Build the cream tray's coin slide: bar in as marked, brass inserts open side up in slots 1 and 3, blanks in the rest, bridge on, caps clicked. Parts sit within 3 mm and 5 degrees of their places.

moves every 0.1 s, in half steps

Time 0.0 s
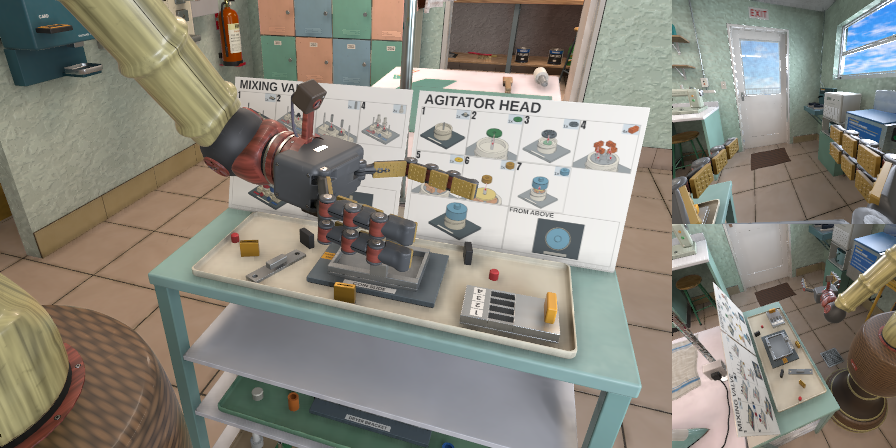C528 R525553352582508443443498418132e423468341

R500498497500500500460
R503498500508504497460
R509500505520508491460
R515500511533514485500
R520502513543520480500
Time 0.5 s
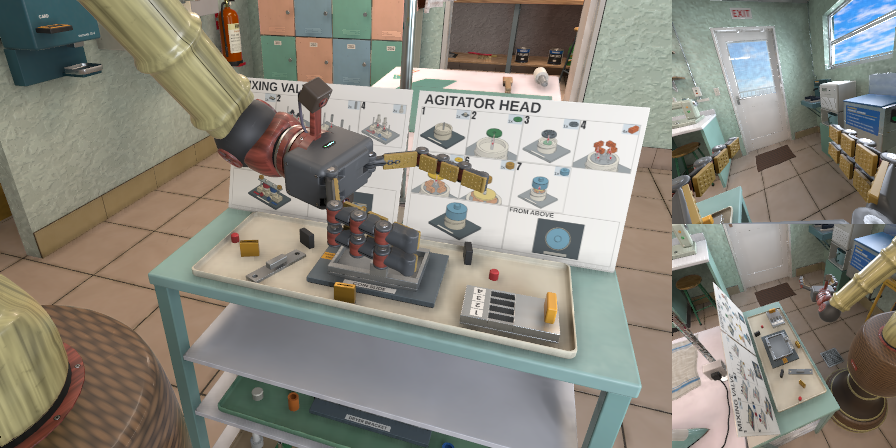C528 R527554353578511438437516424127e424469343

R525500515552524477460
R525502515553526476460
R523502516552526474460
R523502516549528474460
R523502516549528474460
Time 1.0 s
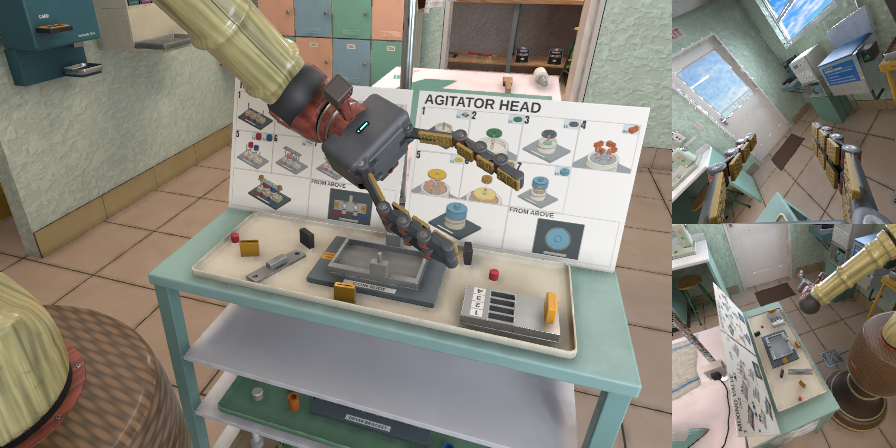C528 R534555358565526429431559458083e430472348

R525502515547530473460
R523502516546530472466e530500523
R523502516546532472500
R523502516546532472500
R522504515546534472500
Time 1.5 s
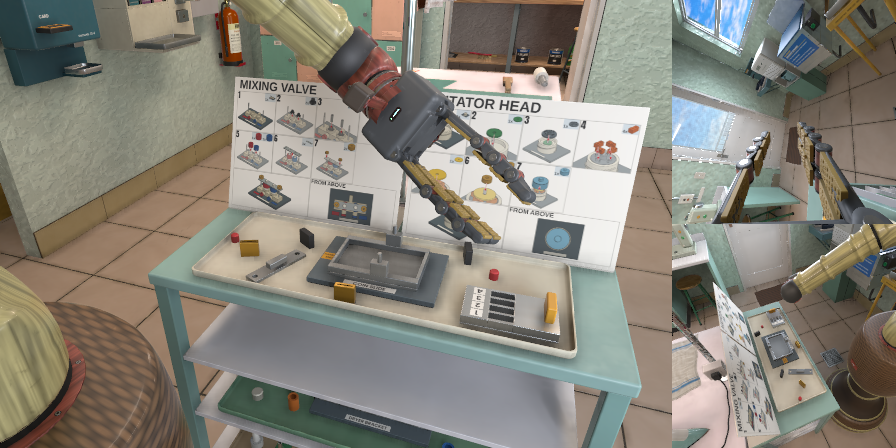C528 R540557363552541425444583506045e437474353

R522500515544534470500
R523500516543536472500
R522502518543536472500
R522502518542538473500
R522502518540540472500
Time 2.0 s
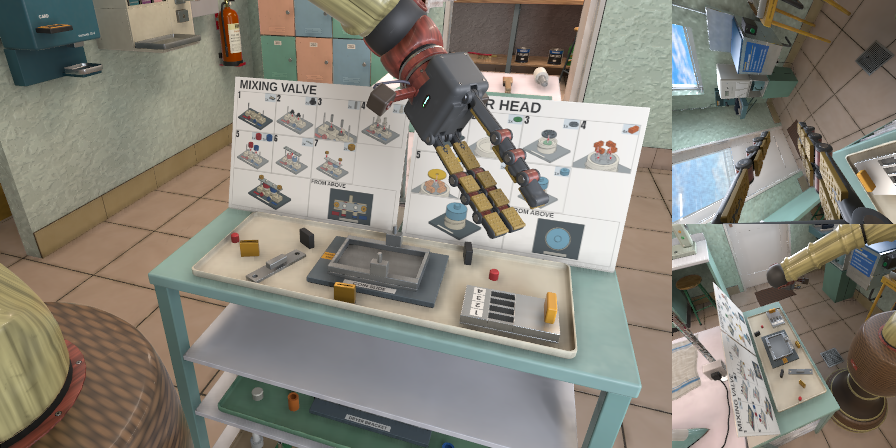C528 R546557368539558428476582552045e444475356

R523502516540542472500
R523502516539542473500
R523500519537542475500
R523502519537544475500e530514509
R520504519537544475500
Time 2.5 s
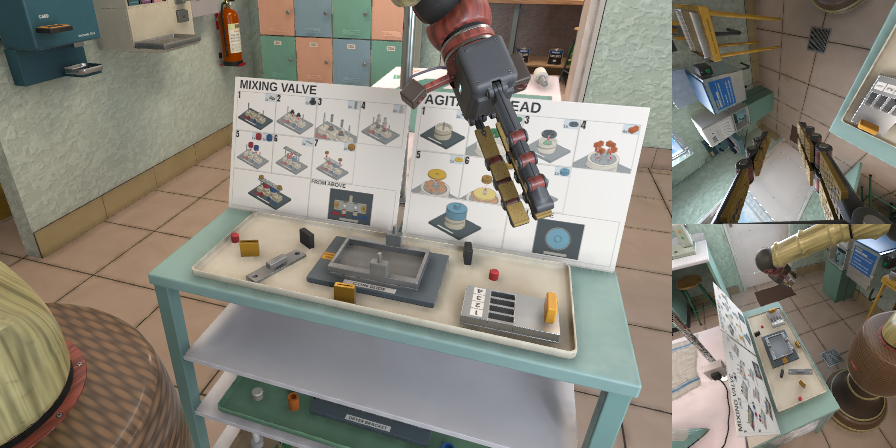C528 R553559373528573437519560578045e451478358

R522504518536546476500
R523500519535548478500
R523504519535548480500
R525504520535548480500
R523504519533550482500
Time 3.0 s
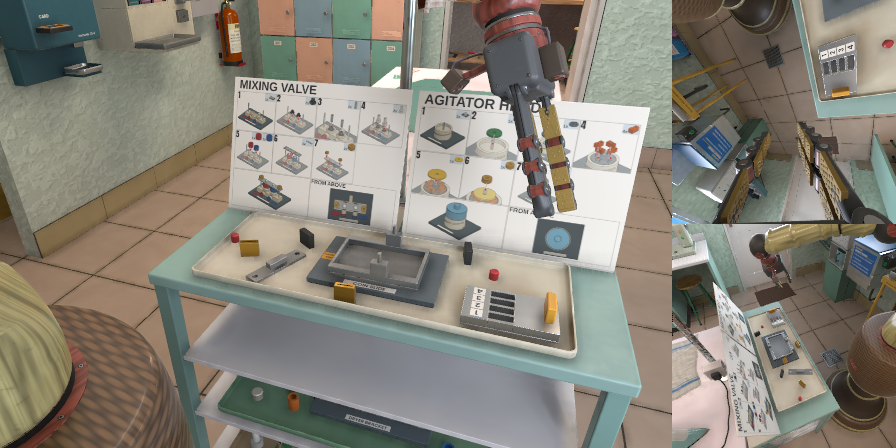C528 R560561378518586452561528574045e458480358

R522502521532552483500
R522506521531552485500
R523506522531554485500
R523508522531554488500
R525506520529554489500
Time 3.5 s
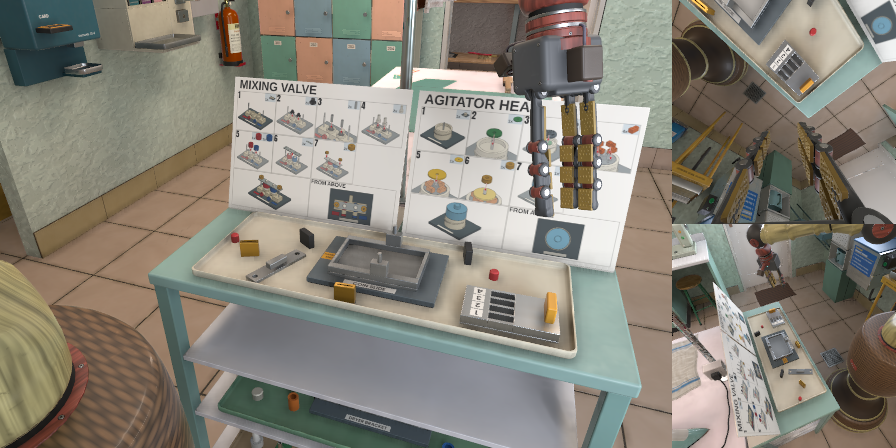C528 R566563384509595470592503540044e466482358

R526508522529556492500
R526510522529556492500
R525514523527556495500
R525516523527556498500
R523518522524550501500
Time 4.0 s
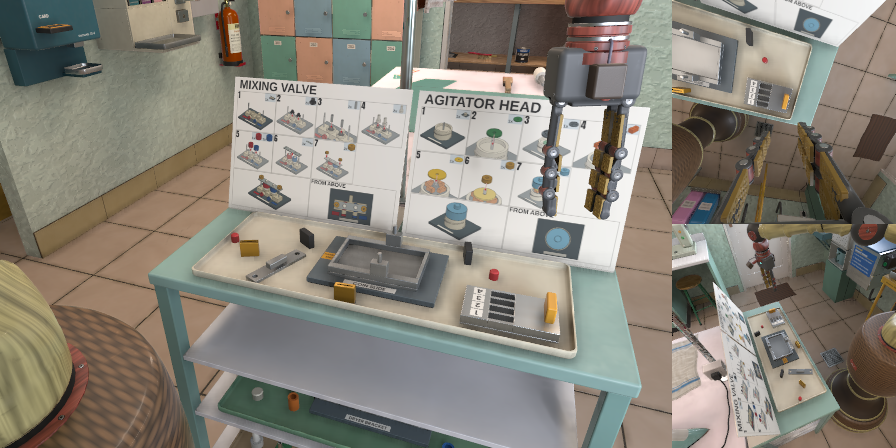C528 R574567391503600490599496490044e475486357

R522520518521544501500
R515520514516534501500
R510518510510524501500
R504510507507514501500
R500504503503506500500
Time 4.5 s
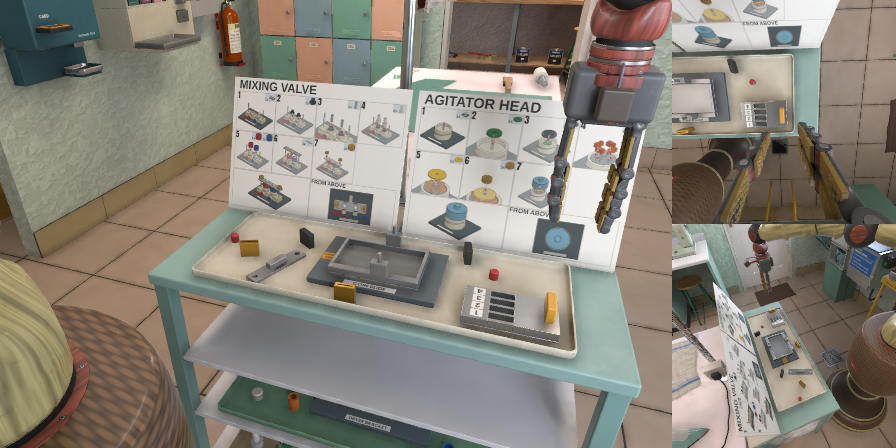C528 R578572394500600500594501467045e480489356

hold
hold
hold
Re510524504
Re510524504
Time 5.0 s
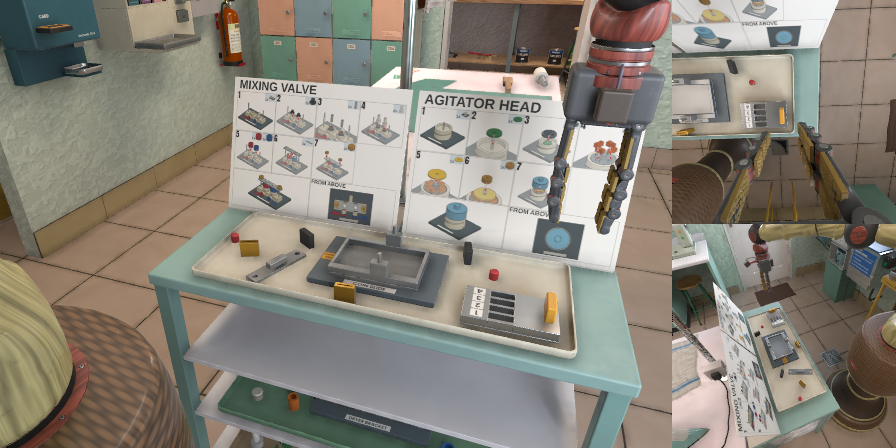C528 R578572394500600500594500467045e480490356

Re510520504
Re510514504
Re510512504
Re510512504
hold
R493492499
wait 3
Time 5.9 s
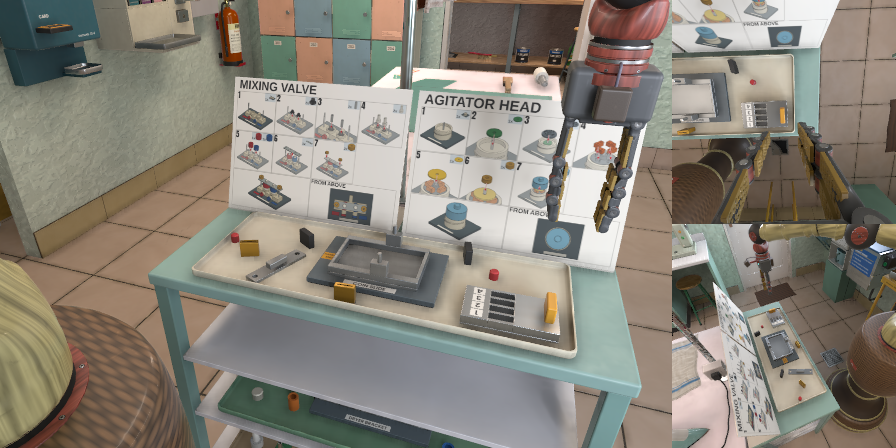C528 R577572394500600500594500467044e479490356

hold
R497522500
R493550502
R492584503
R493594504
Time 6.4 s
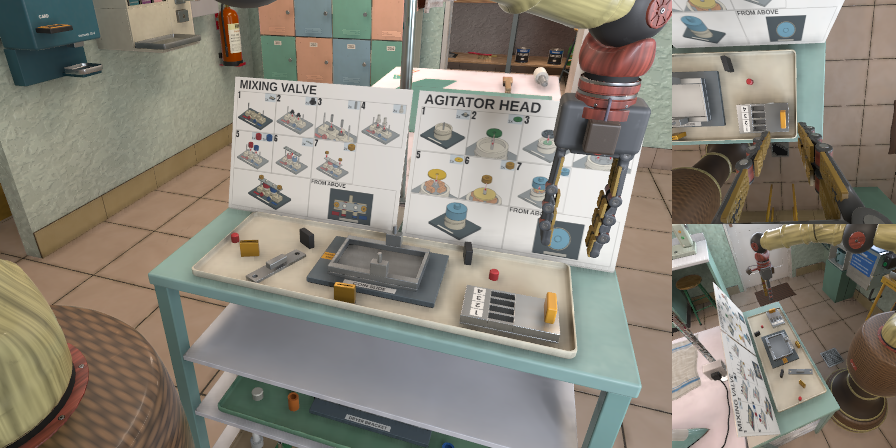C528 R577584394500600500594500467044e480493356

R493594502
R493576502
R496554502
R494536500
R499516499
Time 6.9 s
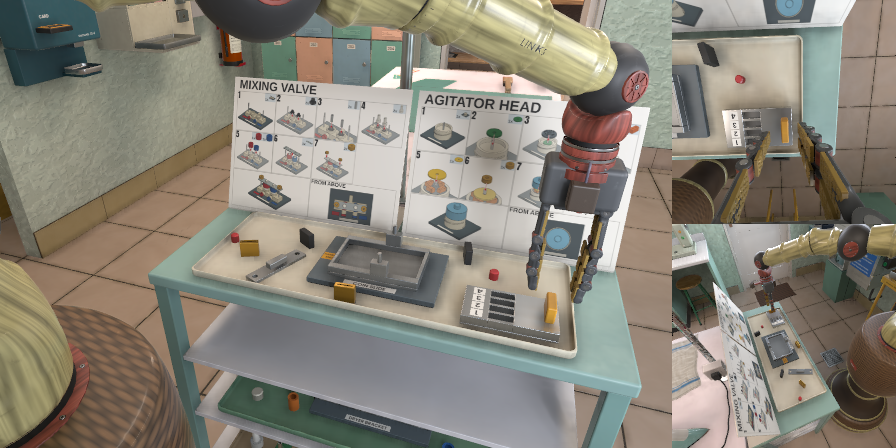C528 R576601395500600500594500467044e483500358

R499502499
hold
hold
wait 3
Re504526504
Re504526504
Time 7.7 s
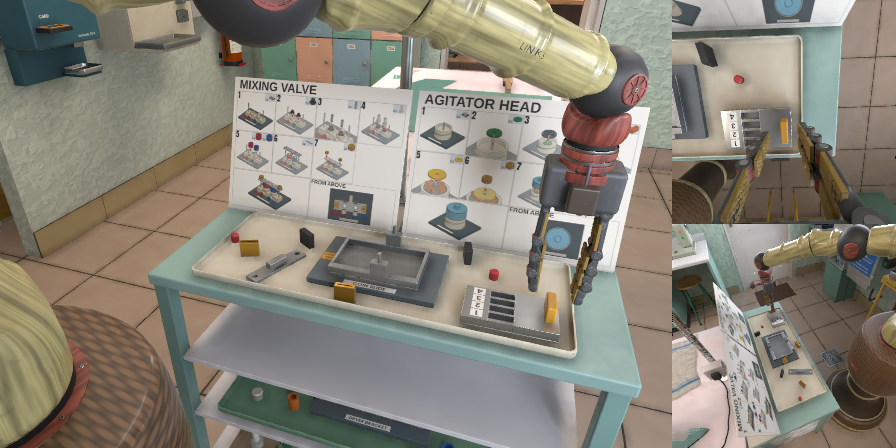C528 R576601395500600500594500467045e483501358

hold
hold
hold
R499512499
R499528499
R497536497
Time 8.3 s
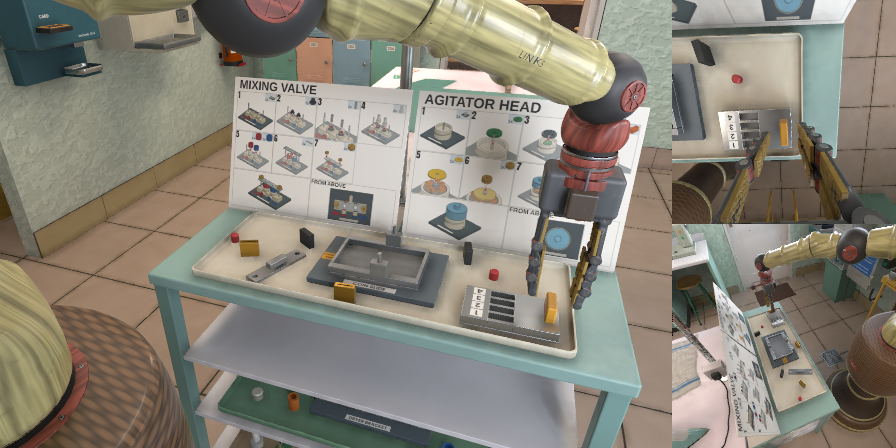C528 R576604395500600500594500467044e483503358

R499528499499500499500
R497514500
hold
R496496499500500500500
hold
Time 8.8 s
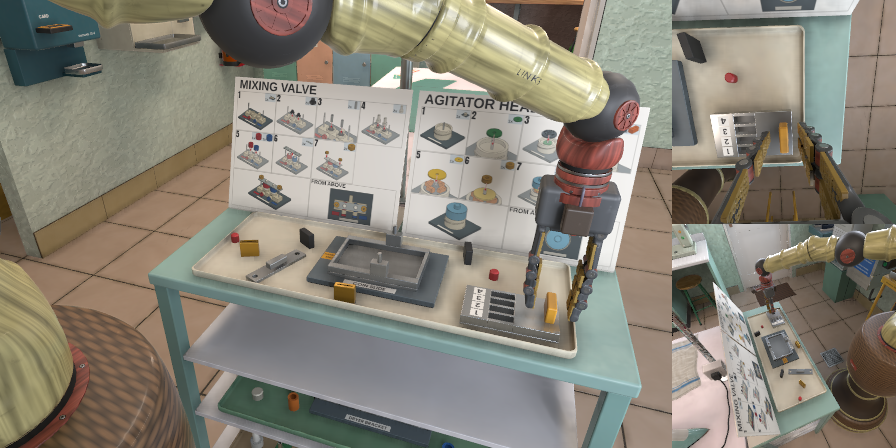C528 R576609395500600499594500467044e484505358

R497496497500500500460
R499496499500500500460
R497496500500500500460
hold
hold
R497496497500500500460
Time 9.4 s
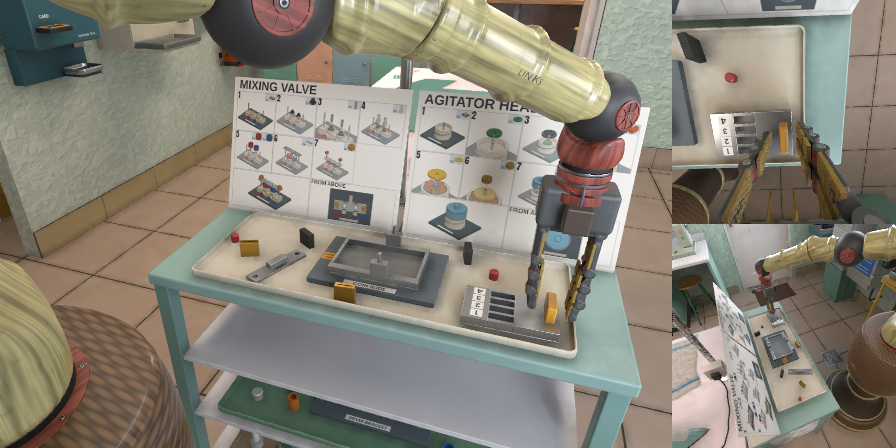C528 R576609395500600499594500467036e484505358

R497496497500500500464
hold
hold
hold
hold
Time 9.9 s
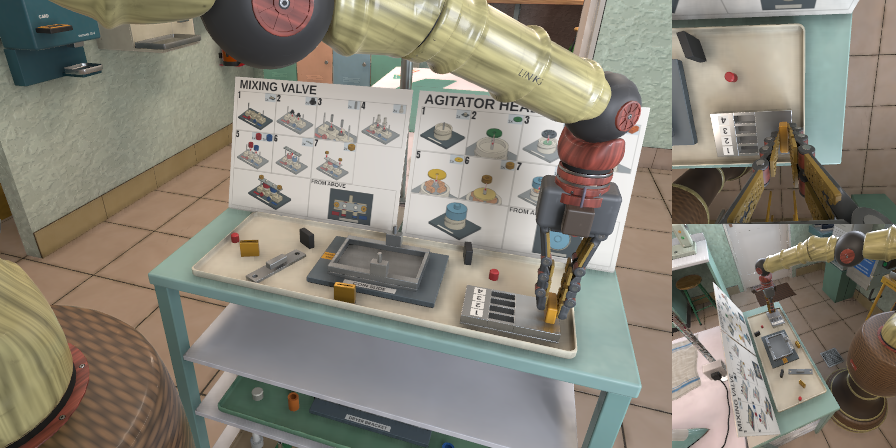C528 R576609395500600499594500467014e484505358

hold
R497492500
R497470500
R493442502500496500500
R480410509501480499500
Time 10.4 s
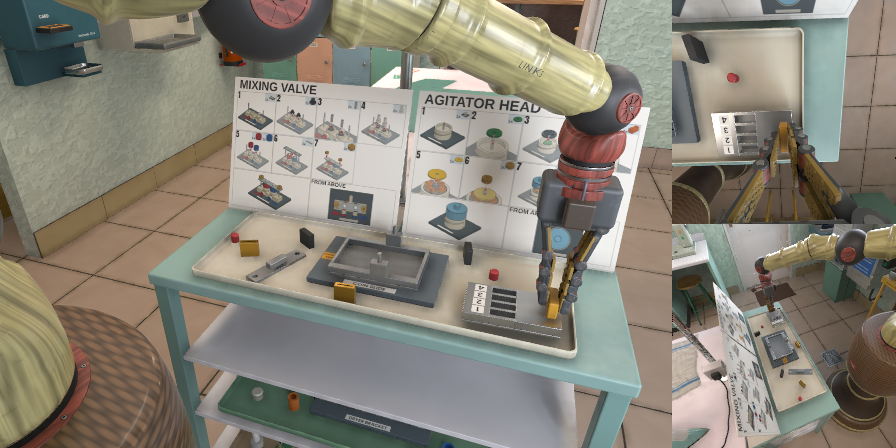C528 R576605395500600499595500468014e483503358

R467394515501464501500
R454410523501450501500
R450438527500442503500
R446466529500438503500
R449472529500436503500
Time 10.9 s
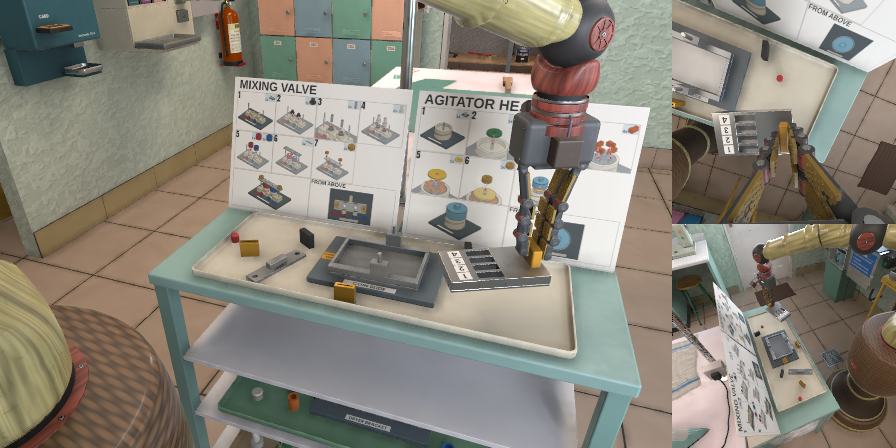C528 R566587400501600499599499511014e473491358

R447480527500436503500
R447486527500438503500
R446490529500438503500
R447492527500438503500
R447492527499438504500
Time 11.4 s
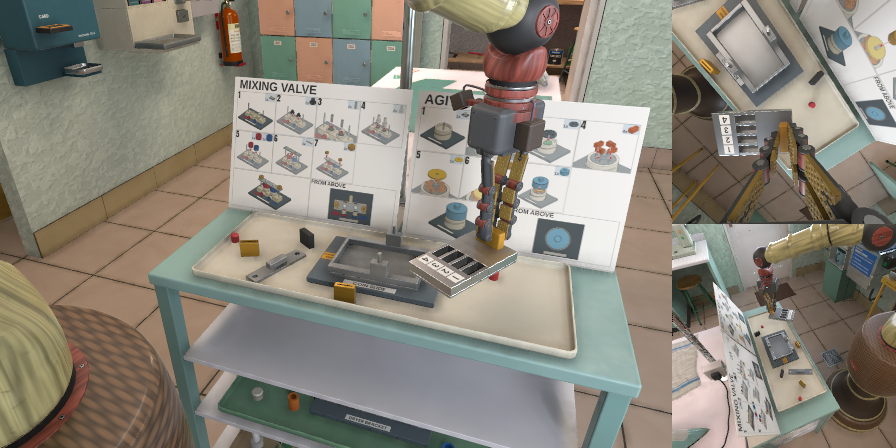C528 R553586408501600500578499563014e464486359

R447492527499438504500
R446492529500438503500
R446494526499438501500
R447492527499438501500
R447492527499438501500
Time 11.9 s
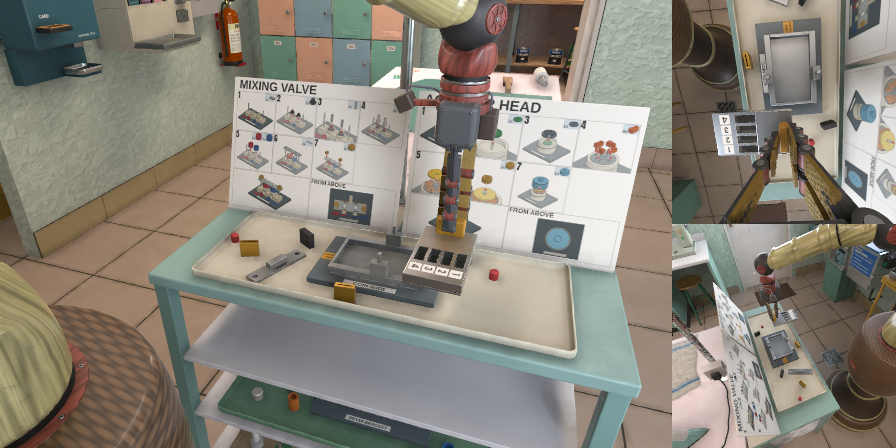C528 R540585415501600500533500595014e456483359

R447494527499438501500
R447494527499438501500
R447492527497438503500
R447492527497438503500
R447492527499438501500
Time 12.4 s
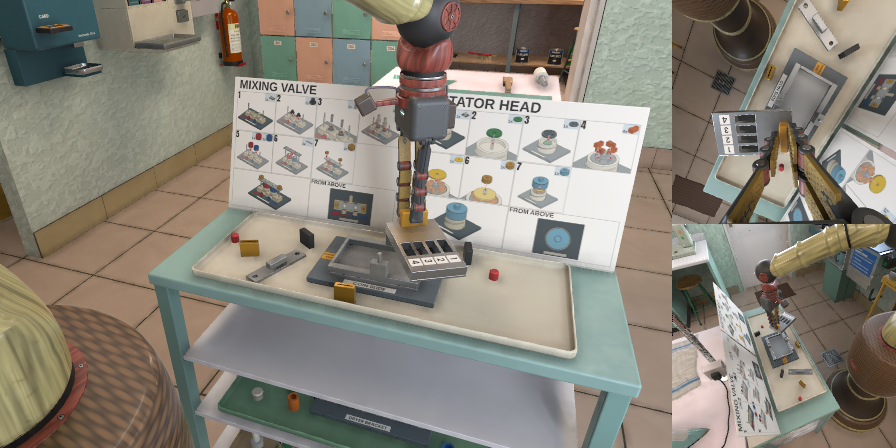C528 R527586422500600500477500597014e450481360

R447492527499438501500
R446494526499438501500
R447496527499440501500
R448496526499442501500
R453496524499444499500
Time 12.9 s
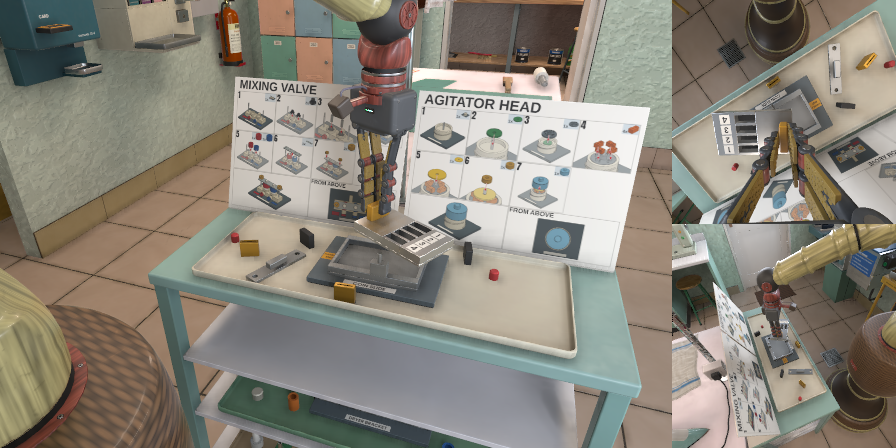C528 R514586430499600500430500571014e444478361

R458498521499448499500
R464500518500456500500
R471502514499464501500
R476502511500472500500
R482504508499480499500
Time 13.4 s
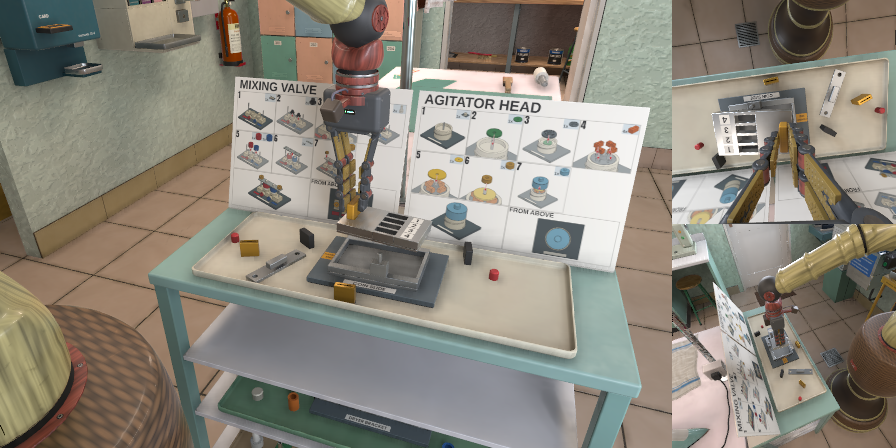C528 R505588435499600500408499540014e441478362

R487504505499486499500e503498511
R494502500
hold
R500496497500500497500
hold
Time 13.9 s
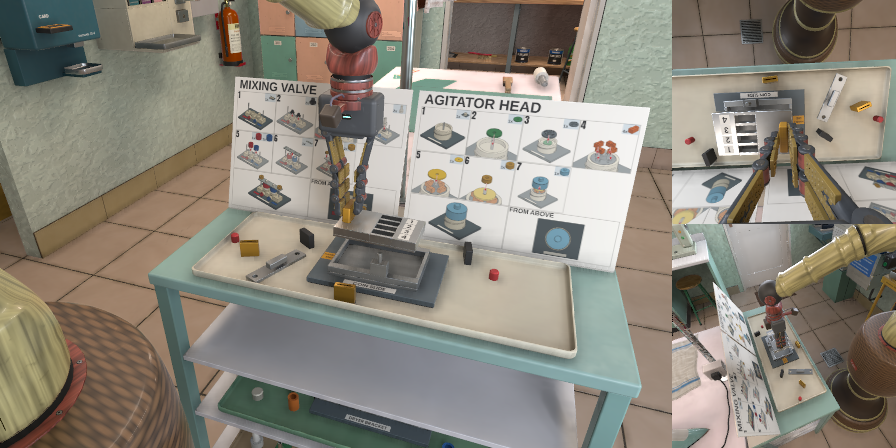C528 R504589435499600499406499534014e441478362

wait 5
R500494497
hold
hold
R500494497
hold
R498496496501500496500
R498506493508500488500
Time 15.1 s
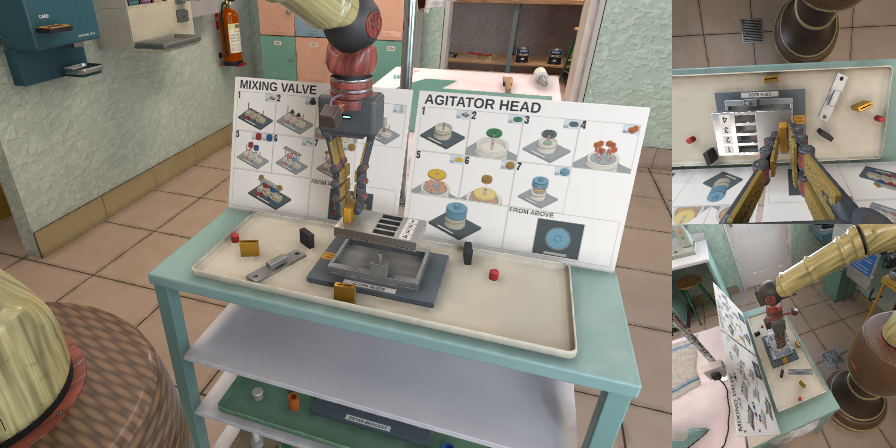C528 R504590435500600500406500534014e441478362

R498516490514500483500
R495524490511500483500
R497524494505500489500
R497518494501500493500
R498508493498500496500
